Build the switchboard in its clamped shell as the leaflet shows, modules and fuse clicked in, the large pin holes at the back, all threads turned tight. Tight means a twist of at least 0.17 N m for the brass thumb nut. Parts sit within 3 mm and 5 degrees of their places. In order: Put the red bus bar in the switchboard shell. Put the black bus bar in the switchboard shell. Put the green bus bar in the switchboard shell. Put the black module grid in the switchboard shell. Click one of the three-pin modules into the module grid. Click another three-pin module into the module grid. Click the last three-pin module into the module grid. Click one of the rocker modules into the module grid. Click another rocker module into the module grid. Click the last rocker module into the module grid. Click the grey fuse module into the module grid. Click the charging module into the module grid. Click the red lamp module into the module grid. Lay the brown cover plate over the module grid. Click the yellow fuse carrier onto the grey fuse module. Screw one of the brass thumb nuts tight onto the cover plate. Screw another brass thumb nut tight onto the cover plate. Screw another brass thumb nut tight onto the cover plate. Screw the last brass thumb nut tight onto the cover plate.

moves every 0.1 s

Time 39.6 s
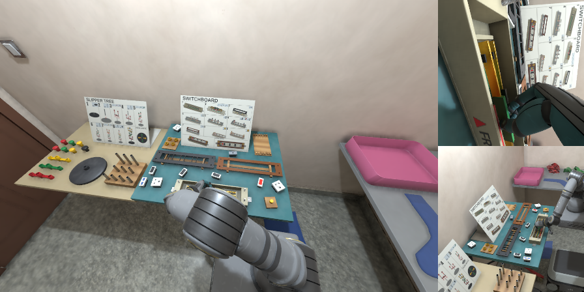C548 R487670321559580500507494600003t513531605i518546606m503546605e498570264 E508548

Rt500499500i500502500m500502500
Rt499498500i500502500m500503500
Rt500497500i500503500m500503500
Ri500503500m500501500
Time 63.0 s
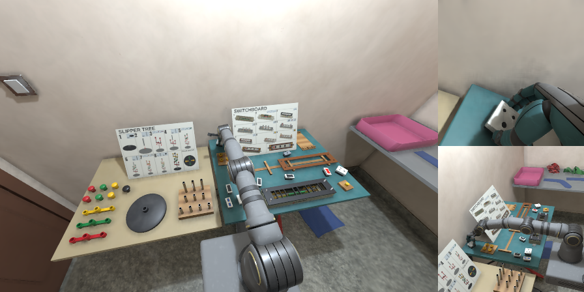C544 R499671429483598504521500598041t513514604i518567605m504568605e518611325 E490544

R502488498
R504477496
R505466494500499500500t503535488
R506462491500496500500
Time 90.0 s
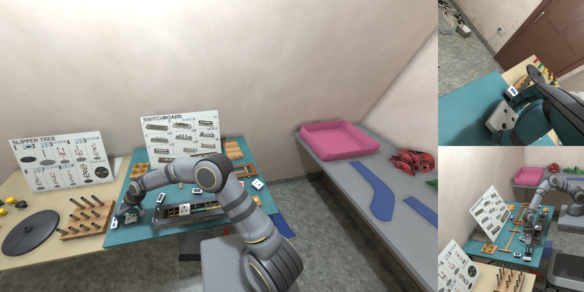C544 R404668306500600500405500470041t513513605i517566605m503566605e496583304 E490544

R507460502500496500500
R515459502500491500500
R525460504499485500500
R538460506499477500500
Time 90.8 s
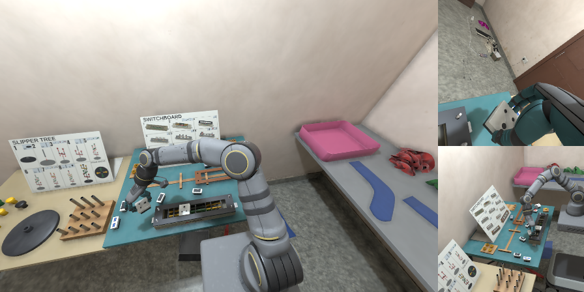C544 R426645309499600501429500430041t513513605i517566605m503566605e515574307 E490544

R577506509499458499500
R577509509499458499500
R577510509499458499500t501535488m501486496
R576510508499459499500
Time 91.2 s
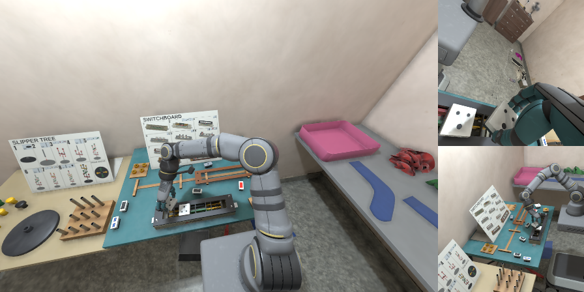C544 R452647312499600501470500405041t513513605i517566605m503566605e526574310 E490544

R572510508499462499500
R562511507499467499500
R550513506500473499500
R533516503500482499500
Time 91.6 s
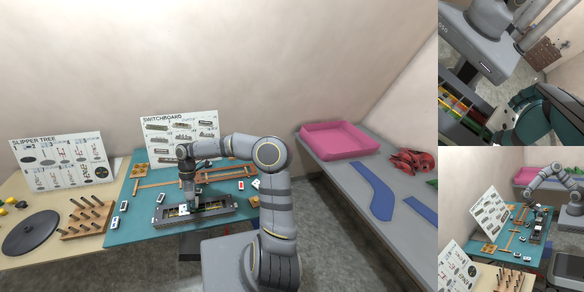C544 R473651315499600500510500400041t512513605i517566605m503567605e534574310 E490544

R519517502500490499500
R508513501
R503507500
R501502500500499500500
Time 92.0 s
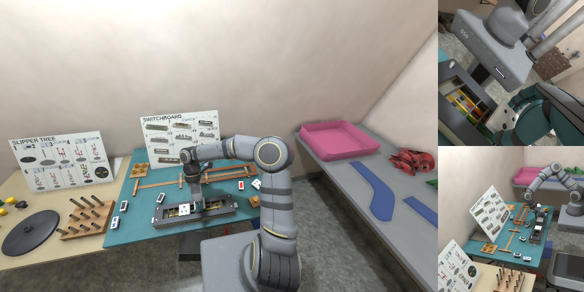C544 R478656315500600500518500402041t512513605i517566605m503567605e534575311 E490544

hold
hold
hold
R501507500
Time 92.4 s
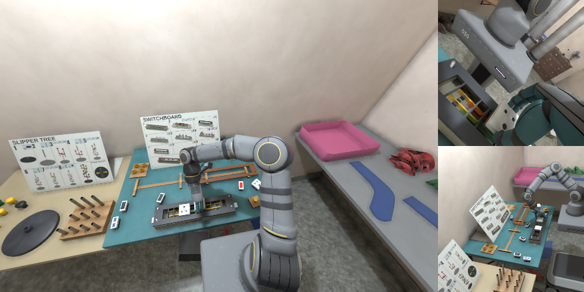C544 R478656315500600500519500402041t512513605i517566605m503567605e534575311 E490544

R502514500501501499500
R502518500
R501517500
R500515500
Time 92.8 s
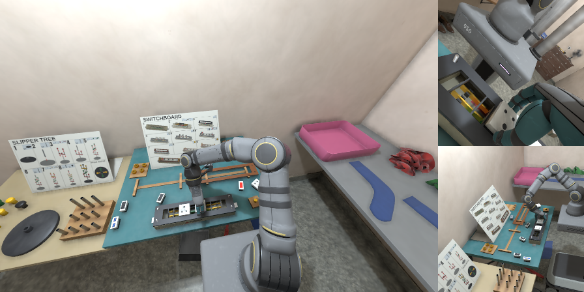C544 R478662315501600501518501402041t512513605i517566605m503567605e534577313 E490544

R500514500
R501513501
R501512501
R501512501
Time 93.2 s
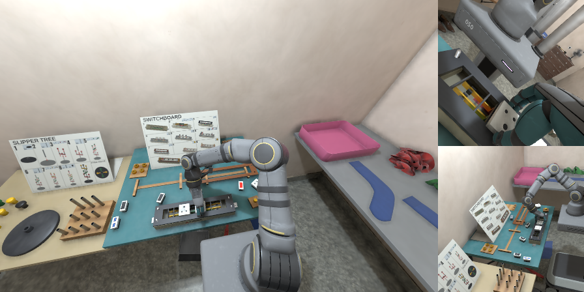C544 R478664316501600501518501402041t511512604i517565605m503566604e533579315 E490544

R500509501t505536488m500488497
R500503501
R500497501
R500496501
hold
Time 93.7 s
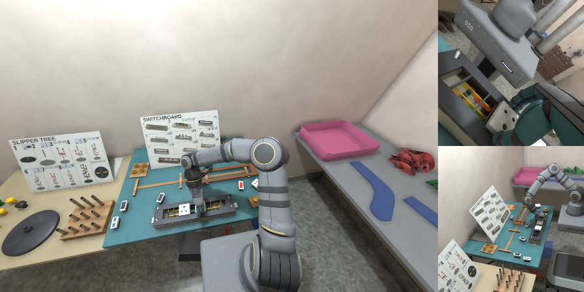C544 R478663315501600501518501402041t512512604i517565605m503566605e533578314 E490544

R501497501
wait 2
Rt503528493i500482496m501490498
Rt501510499i500494499m500496499
Rt500499500i500501500m500501500
Rt500499500i500501500
Rt500498500i500502500m500502500
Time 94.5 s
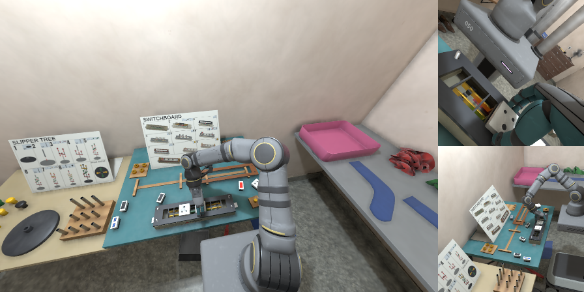C544 R479663315501600501518501402045t512510604i517568605m503568605e533578314 E490544

Rt500498500i500502500m500502500
Rt500494500i500505500m500505500
R500500500t501494500i500506500m500507500
Rt501496500i501504500m500504500
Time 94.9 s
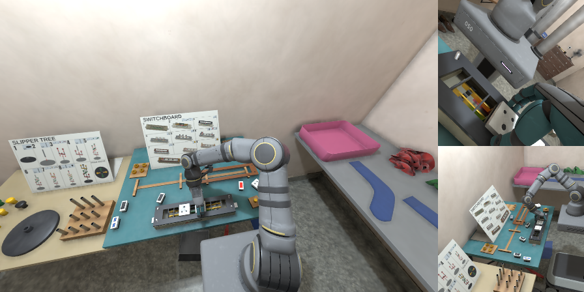C544 R478663315501600501518501402054t512506605i517572605m503573605e533578314 E490544

Rt501499500i501500500m501500500
Rt500501500
Rt500501500i500499500
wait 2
R501497500
R503487501500502500500
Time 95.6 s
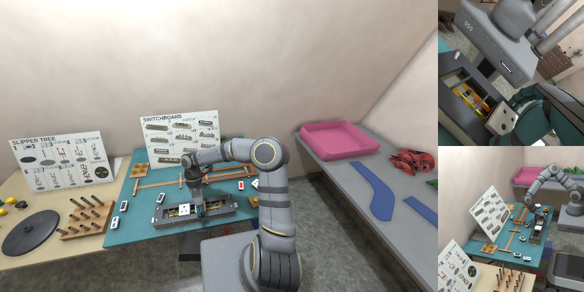C544 R478663315501600501518501402055t512506604i518573605m504573605e533578314 E490544

R506477503500505500500t500499500i500501500m500501500
R515476508500515500500
R525481513500526500500
R536489519500537501500i500501500m500501500
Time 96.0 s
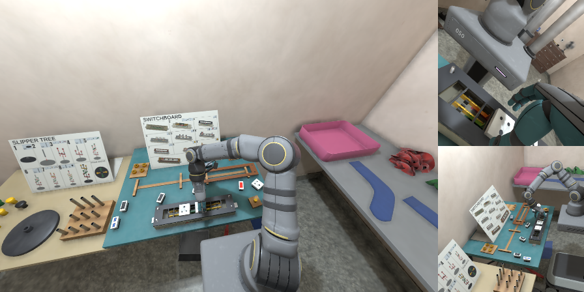C544 R483656318501600501503501400056t512505604i518573605m504573605e539573309 E490544

R543494523500544501500
R547497525499548500500
R548498525499550500500
R548498526499550500500
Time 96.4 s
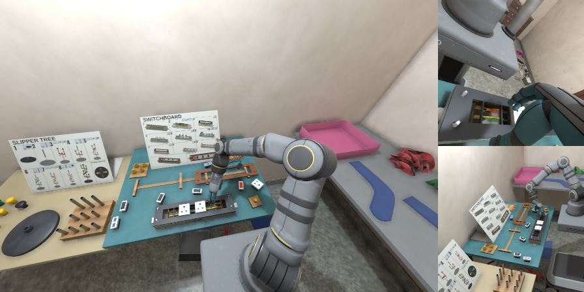C544 R497654326501600500451501413057t512505604i518574605m504574605e551567299 E490544

R549498526500550500500
R549498526500550500500
R549498525500550500500
R548499525500550500500
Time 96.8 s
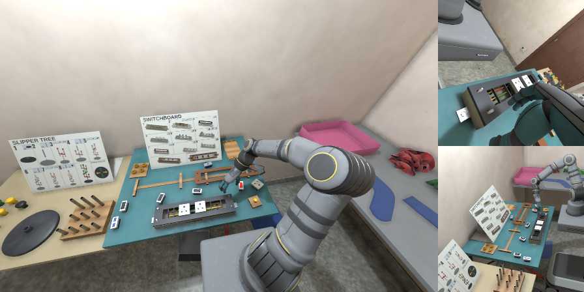C544 R513654334500600500411500455057t512505604i518574605m504574605e556563288 E490544

R548501524500550500500
R548505523500550500500
R548508521500550500500
R547512518500550500500
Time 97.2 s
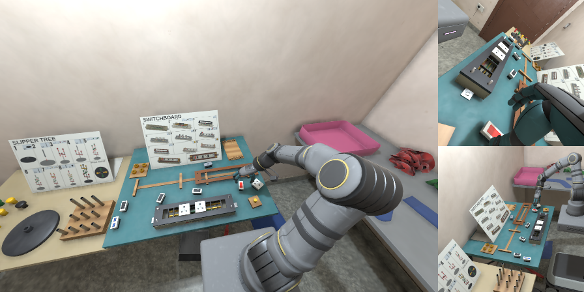C544 R530655343500600499401500513057t512505604i518574605m504574605e558560281 E490544

R545515516500549500500
R541517513500544499500
R535516511501538499500
R525517508501527499500
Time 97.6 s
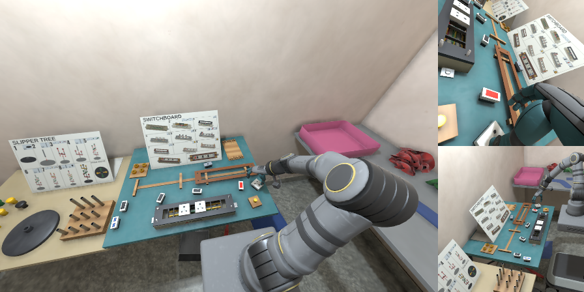C544 R544660347500600499422500562057t512505604i518574605m504574605e559560277 E490544

R515518505501516500500
R507514503500507500500
hold
hold
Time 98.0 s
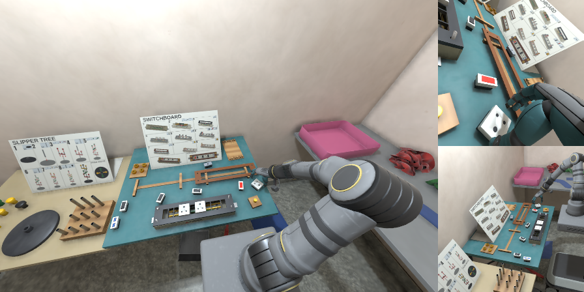C544 R548665349500600500432500573057t512505604i518574605m504574605e562562278 E490544

hold
R500500500500500500500
hold
R499503500t500501500i500499500m500499500
R499510501
R499515501
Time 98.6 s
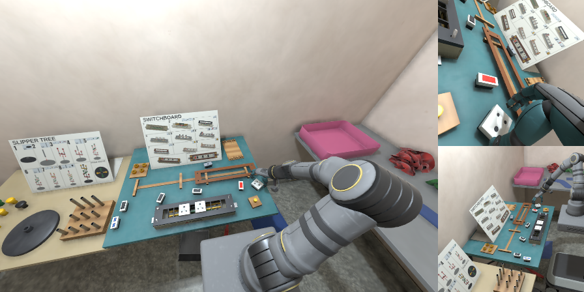C544 R548666349500600500432500573056t512505604i518573605m504574605e563562278 E490544

R500516501
R500512500t500505500i500494500m500495500
Rt500511500i500489500m500489500
Rt500512500i500488500m500488500
